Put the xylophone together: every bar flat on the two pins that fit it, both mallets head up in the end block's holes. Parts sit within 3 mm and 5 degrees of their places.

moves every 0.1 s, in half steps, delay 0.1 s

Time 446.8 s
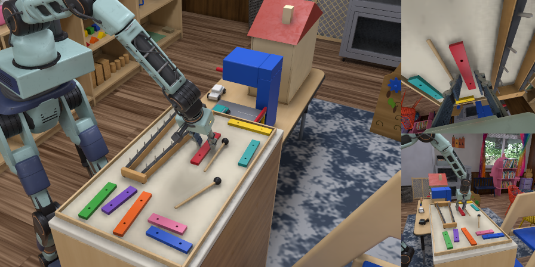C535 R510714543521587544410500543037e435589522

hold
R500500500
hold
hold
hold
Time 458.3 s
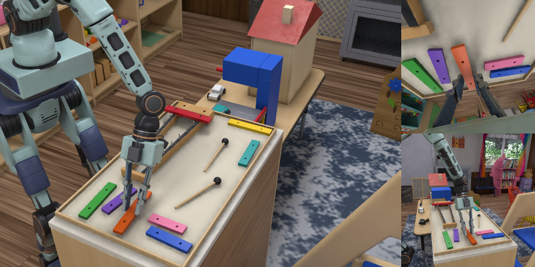C535 R461711470483588456593500464027e424576521

R508418532500474500500
R515430555500466500500
R522454576500464500500
R527476588501462501500
R527492594501462501500
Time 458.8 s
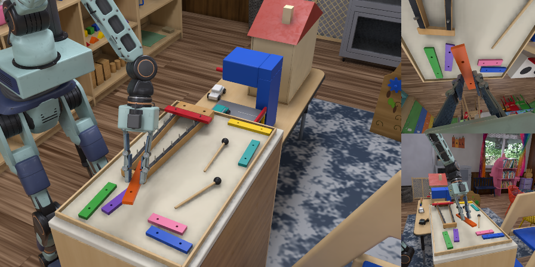C535 R465693484497588453600499492027e417559532

R526498592501464501500
R527500597500464500500
R527500597500462500500
R527502597501462501500
R527500594501462501500
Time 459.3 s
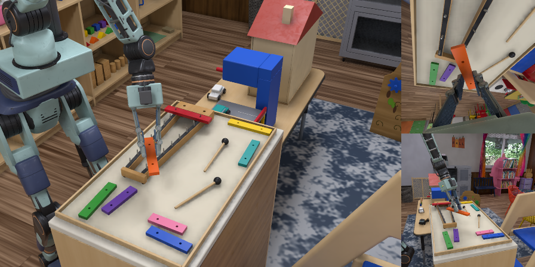C535 R472692510514588454596499527027e419554543

R527500594500464500500
R527500597501464499500
R529502595501462499500
R527502594501462501500e509500517
R527500594501462501500
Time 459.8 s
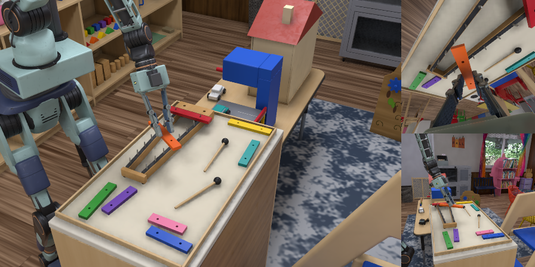C535 R480693538530588463579500562027e422553550

R527500597500462500500
R527502597500462500500
R527506594500462500500
R526516587501466499500
R521526577501472499500
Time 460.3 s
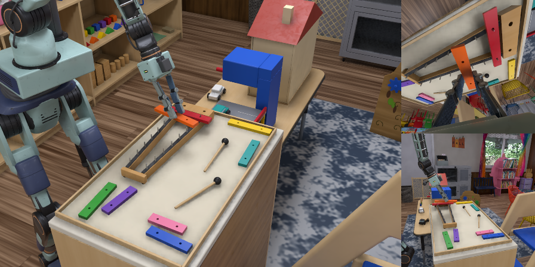C535 R487694564541588475553500585027e427554556

R514530549501482501500
R506528522501492501500
R502516507
hold
hold
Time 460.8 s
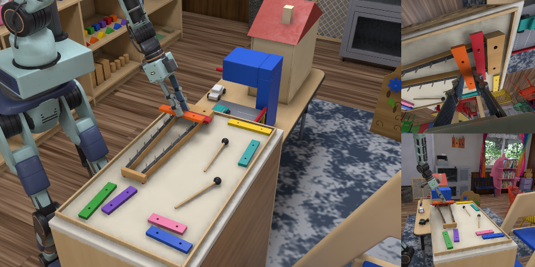C535 R489700571542588479546499589027e433559556

hold
hold
R500500497499500499500
R498502496e501506490
R498506496
R501508499
